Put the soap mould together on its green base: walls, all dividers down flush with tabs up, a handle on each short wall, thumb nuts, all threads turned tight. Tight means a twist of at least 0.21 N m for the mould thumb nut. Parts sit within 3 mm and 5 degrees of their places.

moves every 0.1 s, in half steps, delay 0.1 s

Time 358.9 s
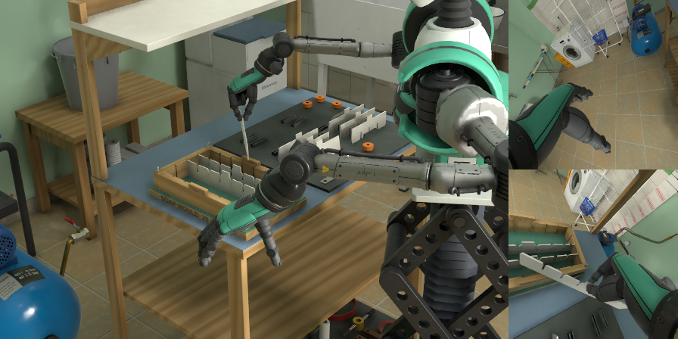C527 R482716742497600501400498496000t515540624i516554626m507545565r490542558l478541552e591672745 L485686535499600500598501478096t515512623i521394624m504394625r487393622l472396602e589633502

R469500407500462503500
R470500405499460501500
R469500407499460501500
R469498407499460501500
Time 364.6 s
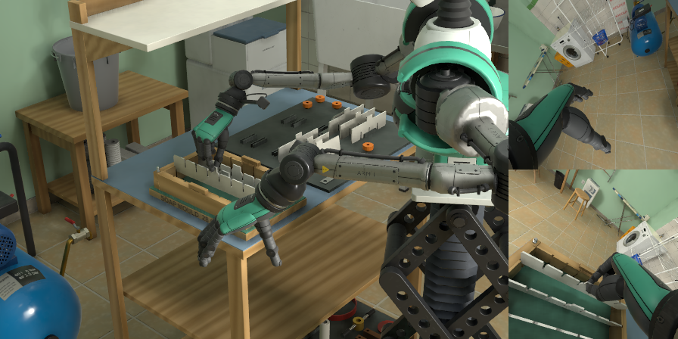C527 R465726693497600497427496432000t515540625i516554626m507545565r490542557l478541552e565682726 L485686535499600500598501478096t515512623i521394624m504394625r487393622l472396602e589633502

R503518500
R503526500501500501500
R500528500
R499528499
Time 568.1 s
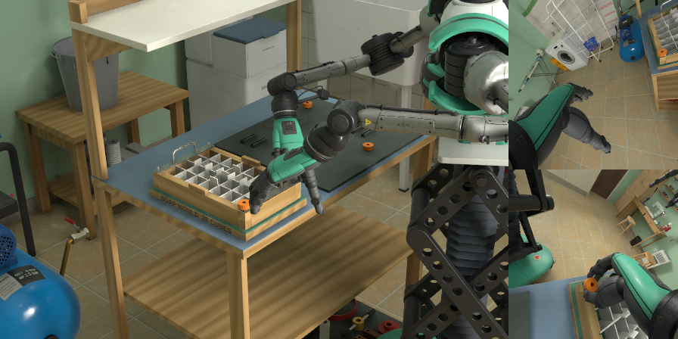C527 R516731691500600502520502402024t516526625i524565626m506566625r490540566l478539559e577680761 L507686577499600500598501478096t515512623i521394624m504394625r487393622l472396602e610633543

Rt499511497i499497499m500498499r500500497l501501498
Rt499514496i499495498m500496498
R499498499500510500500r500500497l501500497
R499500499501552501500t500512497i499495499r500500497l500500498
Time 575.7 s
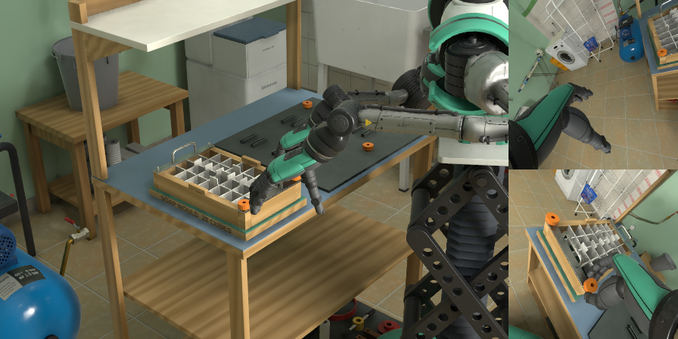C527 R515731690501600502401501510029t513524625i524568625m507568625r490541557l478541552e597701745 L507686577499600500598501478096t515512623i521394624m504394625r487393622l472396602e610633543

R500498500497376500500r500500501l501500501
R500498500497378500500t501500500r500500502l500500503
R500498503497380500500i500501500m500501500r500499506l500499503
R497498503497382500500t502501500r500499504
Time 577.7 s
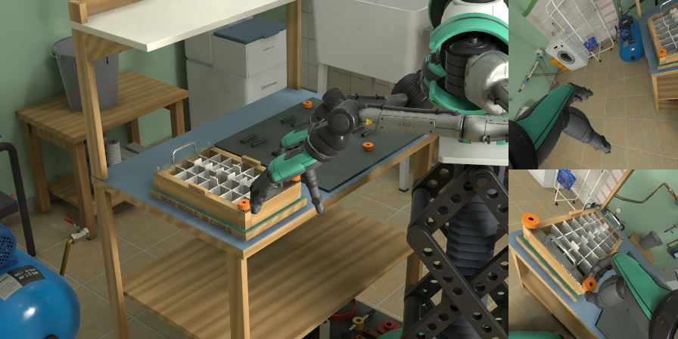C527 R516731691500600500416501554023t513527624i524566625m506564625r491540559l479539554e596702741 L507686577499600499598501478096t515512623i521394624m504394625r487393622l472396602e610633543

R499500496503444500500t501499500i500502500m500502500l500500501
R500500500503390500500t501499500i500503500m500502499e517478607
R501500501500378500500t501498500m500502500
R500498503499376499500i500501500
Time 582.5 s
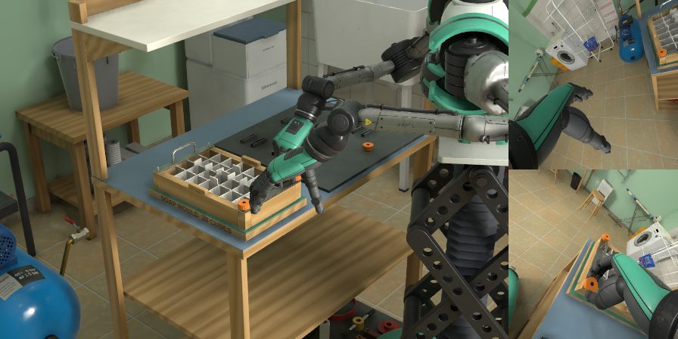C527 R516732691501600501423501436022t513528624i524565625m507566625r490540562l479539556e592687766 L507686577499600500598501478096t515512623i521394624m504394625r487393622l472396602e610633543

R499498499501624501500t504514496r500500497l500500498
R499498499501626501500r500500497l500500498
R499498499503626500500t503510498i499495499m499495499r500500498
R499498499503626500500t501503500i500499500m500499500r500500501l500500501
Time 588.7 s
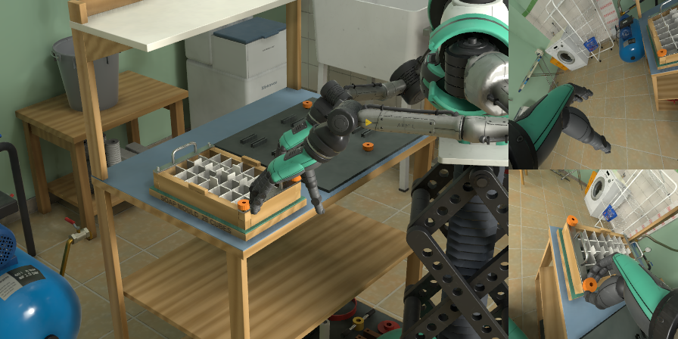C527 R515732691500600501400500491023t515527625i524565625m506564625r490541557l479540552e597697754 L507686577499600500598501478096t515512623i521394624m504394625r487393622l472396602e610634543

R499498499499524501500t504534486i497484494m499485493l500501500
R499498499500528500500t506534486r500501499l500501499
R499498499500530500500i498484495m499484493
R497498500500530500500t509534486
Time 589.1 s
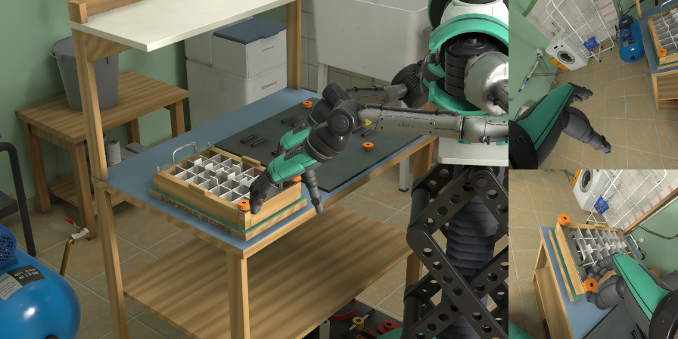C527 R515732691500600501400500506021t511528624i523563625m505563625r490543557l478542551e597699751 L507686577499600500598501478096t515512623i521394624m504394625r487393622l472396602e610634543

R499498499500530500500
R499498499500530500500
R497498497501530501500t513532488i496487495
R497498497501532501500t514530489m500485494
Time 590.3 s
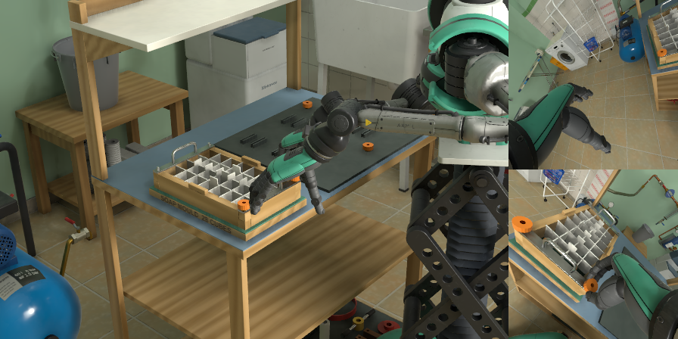C527 R515731690500600501416499555020t511528624i524562625m506564626r490543556l478542551e595703735 L507686577499600500598501478096t515512623i521394624m504394625r487393622l472396602e610634543

R500498500500510500500
R499498501500510500500t514530489i497488496m499484493
R499498501500512500500
R499498501500512500500
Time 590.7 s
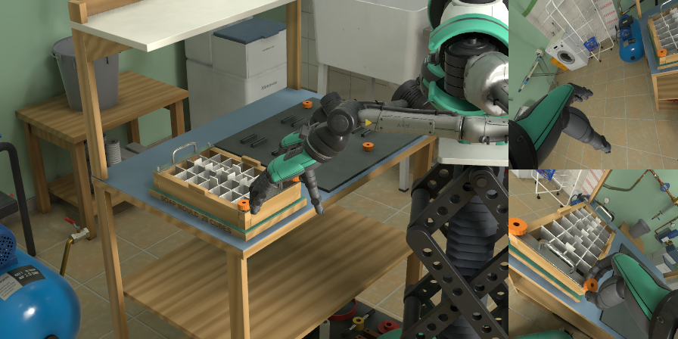C527 R515731690500600501420499560020t512528624i524561625m506564626r490543556l478542551e595703733 L507686577499600500598501478096t515512623i521394624m504394625r487393622l472396602e610634543

R499498501500512500500
R499498501500512500500
R500498500500510500500
R500498500500508500500t515529489i497489496
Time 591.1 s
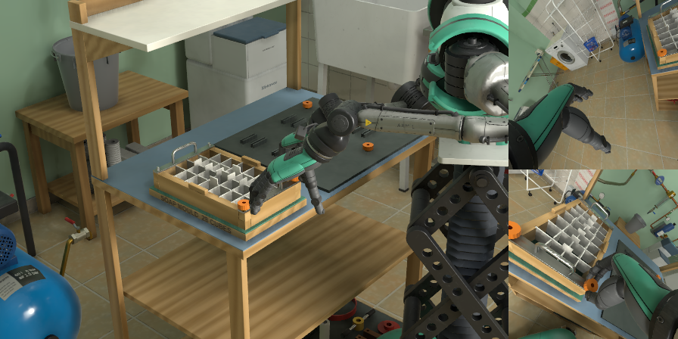C527 R515731690500600501424499565020t512528624i524561625m505564626r490543556l478542551e594703731 L507686577499600500598501478096t515512623i521394624m504394625r487393622l472396602e610634543

hold
hold
R500500500500500500500
hold
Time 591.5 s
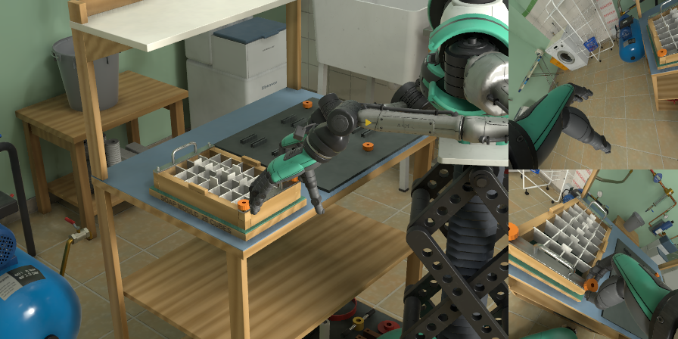C527 R515731690500600501425499567020t514528624i524561625m505564626r490543556l478542551e594703730 L507686577499600500598501478096t515512623i521394624m504394625r487393622l472396602e610634543

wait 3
Rt508517496i498494498m500491497
Rt501502500i500499500m500499500
Rt500499500i500501500m500501500
Rt501499500i500502500m500501500
Rt501499500i500502500m500501500
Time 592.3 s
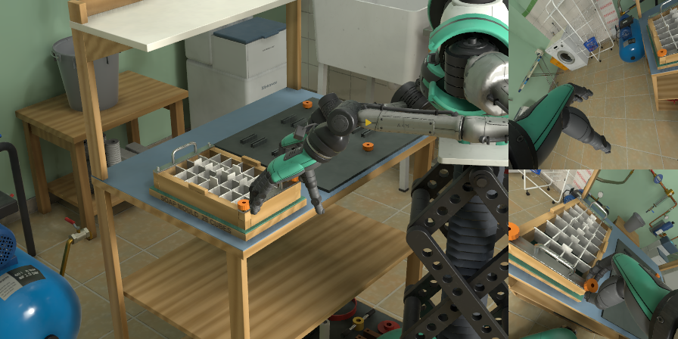C527 R515731690500600501425499566023t513526625i524562625m505566626r490543556l478542551e594703730 L507686577499600500598501478096t515512623i521394624m504394625r487393622l472396602e610634543

Rt501498500i500503500m500502500
Rt501494499i500508500m500507499r500498502l500499501
Rt501496500m501505499r500499504l501498505
Rt501498500l500499503
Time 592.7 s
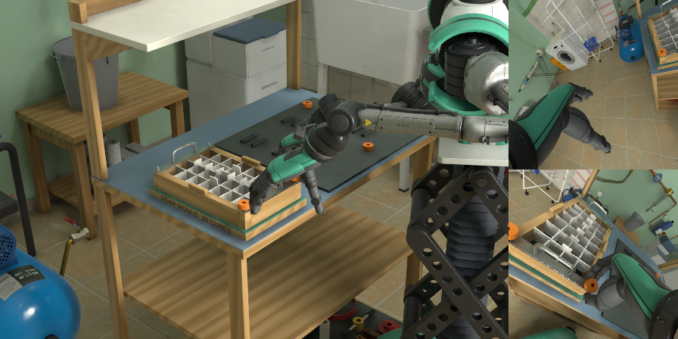C527 R515731690500600501426499567034t514521624i524569625m505571626r490541557l478541552e594703730 L507686577499600500598501478096t515512623i521394624m504394625r487393622l472396602e610634543

Rt501501500r500499506l501498503
Rl501498503
Rr500499505
Rr500500502
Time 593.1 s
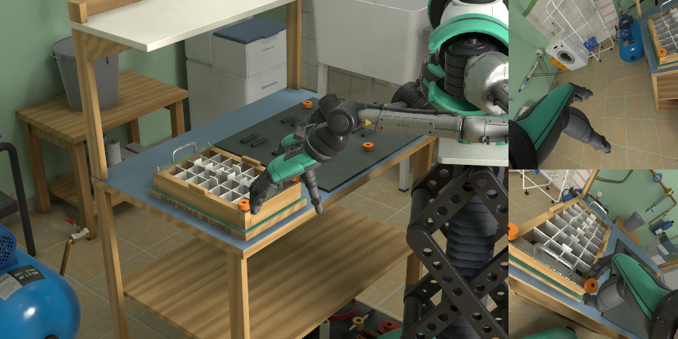C527 R515731690500600501426499567036t515521624i524572625m506572625r490540564l479538557e594703730 L507686577499600500598501478096t515512623i521394624m504394625r487393622l472396602e610634543

Rr500500502l500500501
Rl500500501
R500488500
R501468501l500501501
R501450504
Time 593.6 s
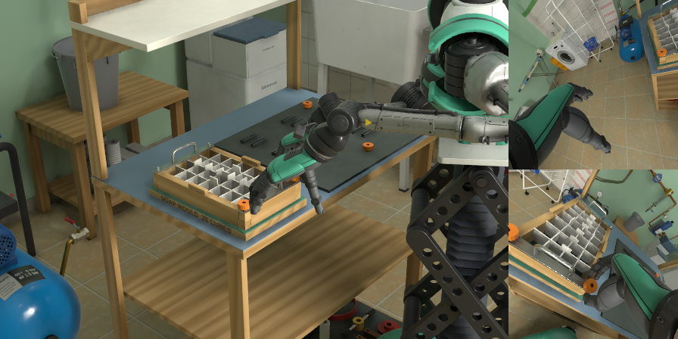C527 R515730690500600501426499567035t515521624i524572625m506572625r490540566l479538558e594703730 L507686577499600500598501478096t515512623i521394624m504394625r487393622l472396602e610634543

R501442513
R504448530500498500500
R506464551
R510482572500496500500
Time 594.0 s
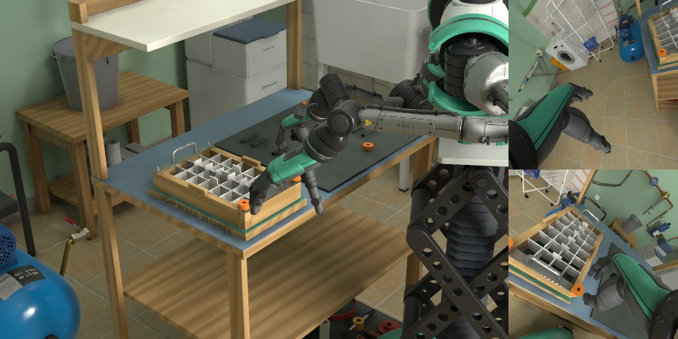C527 R516719694500600501425499566035t515522624i524572625m506572625r490540566l479539559e592702731 L507687577499600500598501478096t515512623i521394624m504394625r487393622l472396602e610634543

R513492592e531498568
R514496605501496499500e541494578
R513498612501496499500e547490578
R514498613500496500500e551488573
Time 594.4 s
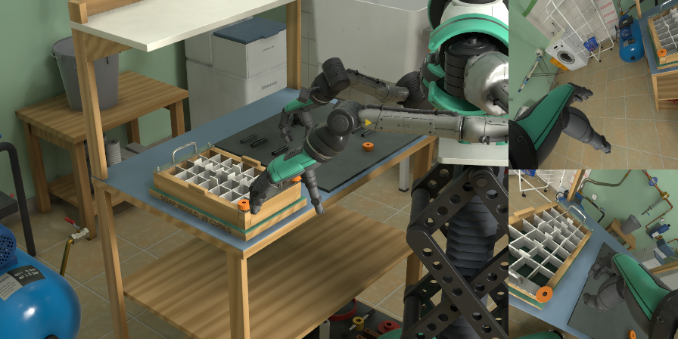C527 R518717714500600501423499564035t515522624i524572625m506572625r490540566l479539559e598702744 L507686577499600500598501478096t515512623i521394624m504394625r487393622l472396602e610634543

R514498613500496500500e554484571
R514498610500496500500e555478566
R513498612500496500500
R514500613500496500500
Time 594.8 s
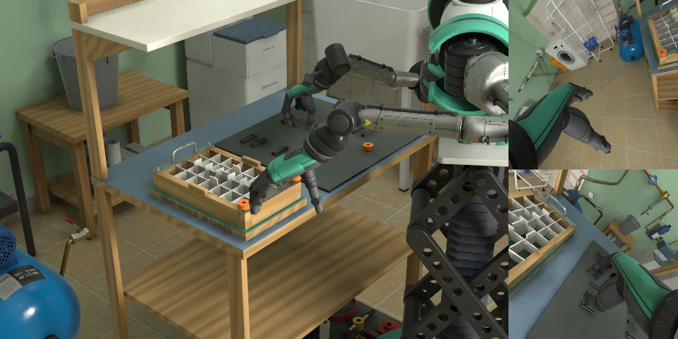C527 R521717737500600500422500562035t515522624i524572625m506572625r490540566l479539559e609698759 L507686577499600500598501478096t515512623i521394624m504394625r487393622l472396602e610634543

R514502613500496500500
R514504610500496500500
R514506610
R513508612503496500500e547460541
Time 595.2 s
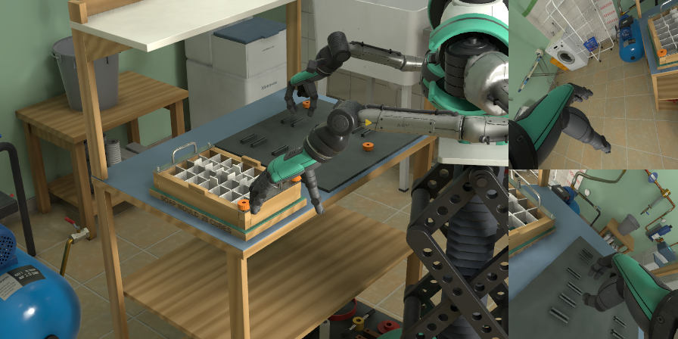C527 R524718760501600500420501559035t515522624i524572625m506572625r490540566l479539559e621692770 L507686577499600500598501478096t515512623i521394624m504394625r487393622l472396602e610634543

R513510612e544460538
R513512612500496500500
R514514610500496500500
R513516612
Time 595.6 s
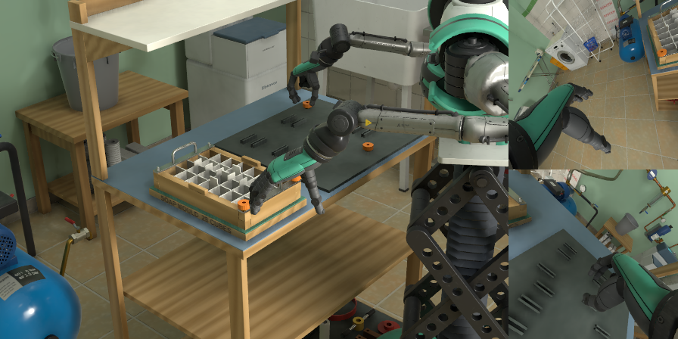C527 R527720784501600500418501557035t515522624i524572625m506572625r490540566l479539559e630684777 L507686577499600500598501478096t515512623i521394624m504394625r487393622l472396602e610634543

R513518612501498501500
R513518612500496500500
R513520609500496500500
R513520609501496501500
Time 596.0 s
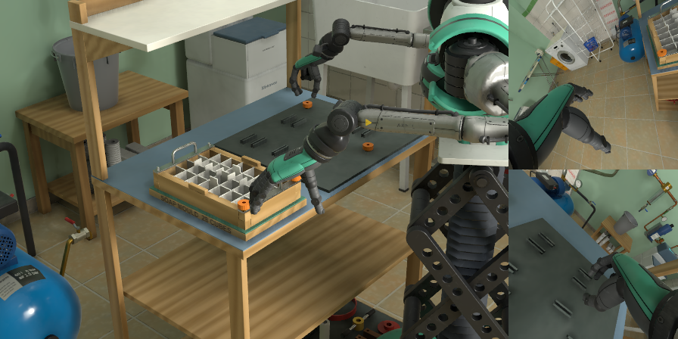C527 R530724807502600500416501555035t515522624i524572625m506572625r490540566l479539559e634679781 L507686577499600500598501478096t515512623i521394624m504394625r487393622l472396602e610634543

R513522609501496501500
R513520606
R512520599501498501500
R509524585501498501500
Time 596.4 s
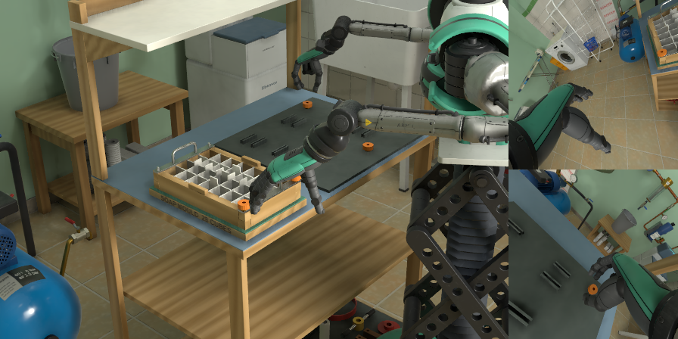C527 R532729829502600500415501553035t515522624i524572625m506572625r490540566l479539559e631676784 L507686577499600500598501478096t515512623i521394624m504394625r487393622l472396602e610634543

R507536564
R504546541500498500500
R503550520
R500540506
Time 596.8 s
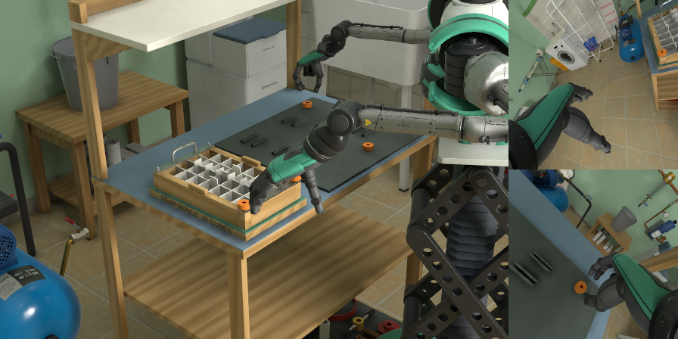C527 R534737841501600500414501551035t515522624i524572625m506572625r490540566l479539559e625676784 L507686577499600500598501478096t515512623i521394624m504394625r487393622l472396602e610634543

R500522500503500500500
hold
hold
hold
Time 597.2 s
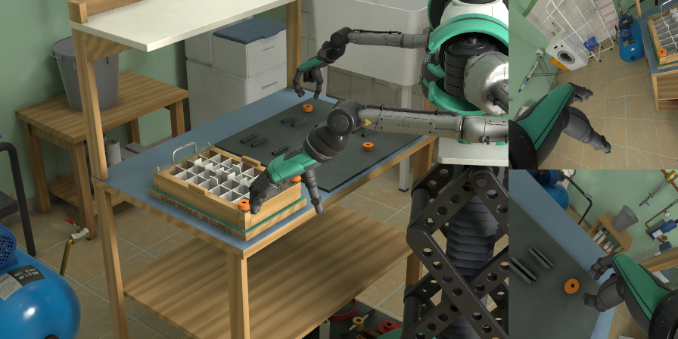C527 R534741841502600501414501551035t515522624i524572625m506572625r490540566l479539559e623678783 L507686577499600500598501478096t515512623i521394624m504394625r487393622l472396602e610634543

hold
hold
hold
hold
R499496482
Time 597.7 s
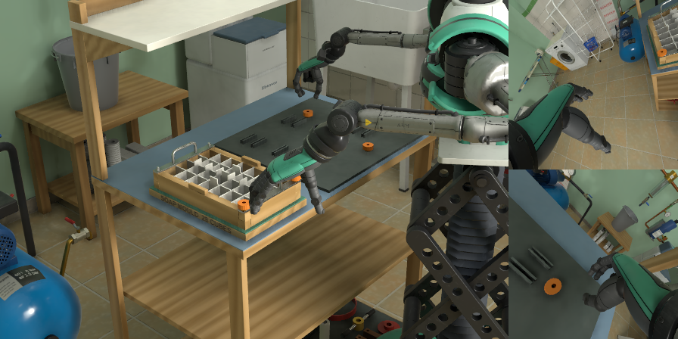C527 R534741841501600501414501551035t515522624i524572625m506572625r490540566l479539559e623678783 L507686577499600500598501478096t515512623i521394624m504394625r487393622l472396602e610634543

R497494463
R494496443
R493500434
R493504439
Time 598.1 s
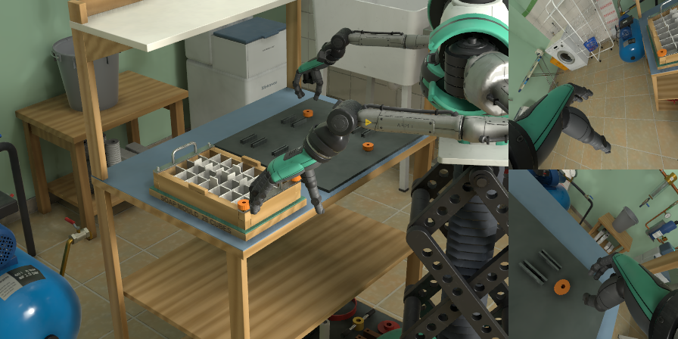C527 R533740835501600501414500551035t515522624i524572625m506572625r490540566l479539559e627678782 L507686577499600500598501478096t515512623i521394624m504394625r487393622l472396602e610634543

R496504456
R499502479
R499502493
hold
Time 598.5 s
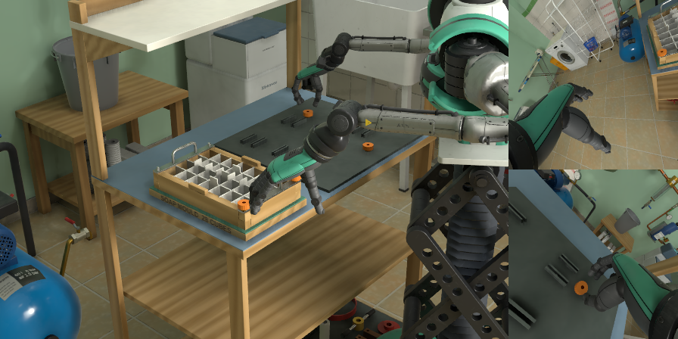C527 R532741825501600501414500551035t515522624i524572625m506572625r490540566l479539559e630680781 L507686577499600500598501478096t515512623i521394624m504394625r487393622l472396602e610634543

R500500500
hold
hold
R501516496
R501532493499498499500
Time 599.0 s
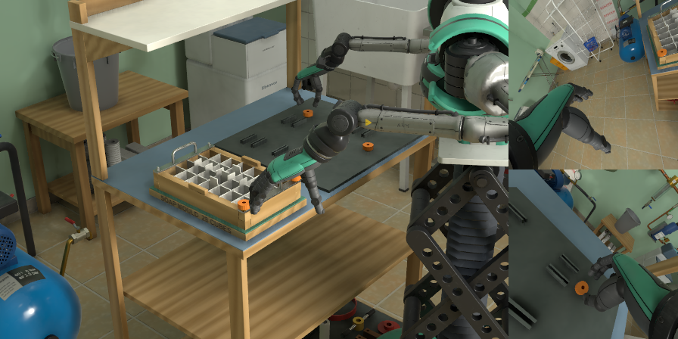C527 R532741825501600501414500551035t515522624i524572625m506572625r490540566l479539559e630680781 L507686577499600500598501478096t515512623i521394624m504394625r487393622l472396602e610634543

R500538494
R500532500
R500520500
hold
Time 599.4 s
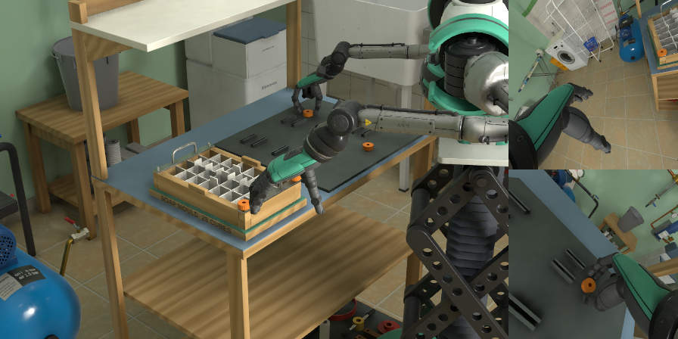C527 R532748824502600500414502550035t515522624i524572625m506572625r490540566l479539559e628682779 L507686577499600500598501478096t515512623i521394624m504394625r487393622l472396602e610634543

hold
hold
Rt500505500i499495500m500495500
hold
Rt500504500i500495500m500495500
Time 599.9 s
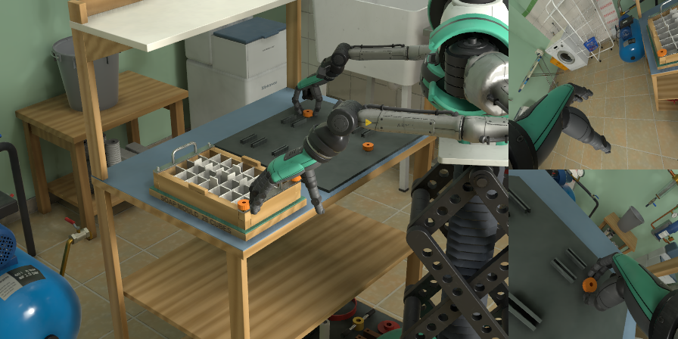C527 R532748824502600500413501550030t515524624i524569625m506569625r490540566l479539559e628683779 L507686577499600500598501478096t515512623i521394624m504394625r487393622l472396602e610634543

Rt500504500i500495500m500495500
Rt500499500i500495500m500495500
Ri500501500m500495500
Rt500505499i500499499m500499499r500500499
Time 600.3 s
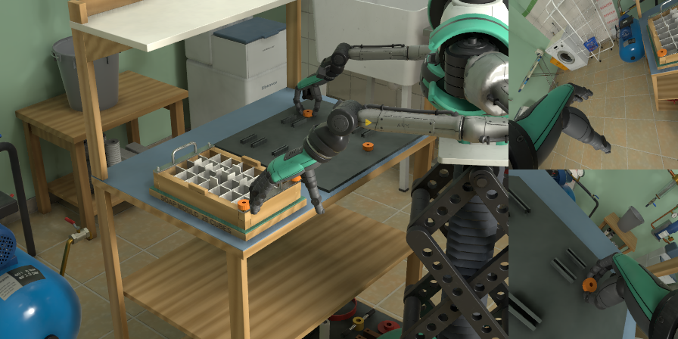C527 R532748824502600500413501550025t515524625i524565626m506564626r490540566l479539559e628683779 L507686577499600500598501478096t515512623i521394624m504394625r487393622l472396602e610634543

Rt501512498i499496499m500499499r500500498l500500498
Rr500500497l501500497
Rt501507499r500500497
R500492500t501507498m500496498r500500497l501501498
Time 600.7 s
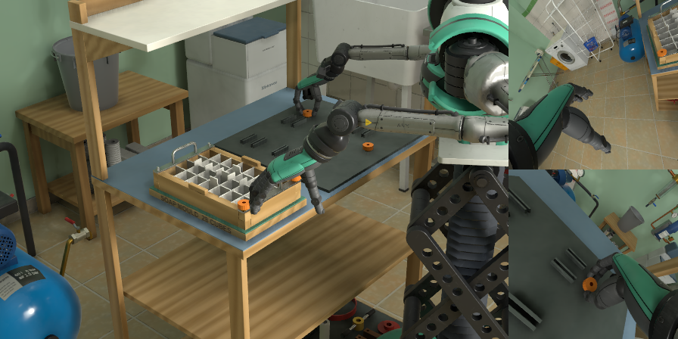C527 R532748824502600500413501550023t515527624i524566626m506565626r490540564l479539557e628683779 L507686577499600500598501478096t515512623i521394624m504394625r487393622l472396602e610634543

R500480500r500500497l500501498
R500468500t501508498r500500497l500500498
R500462500m500497499r500500497l500500498
R500468500r500501497l500501498
